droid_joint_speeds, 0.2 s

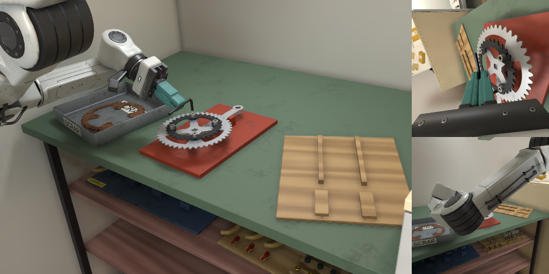R joints -107 58 96 92 -118 -85 -1, 651 193 114, 23 -84 -50, -18 47 -87, 5. Torso joints 523. Base. Camera 131 -680 575, 49 72 -48, 80 -60 -9

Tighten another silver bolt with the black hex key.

[-0.02, -0.04, 0.03, -0.02, 0.04, 0.02, 0.02, 1.00, 0.000, 0.000, 0.000, 0.00]
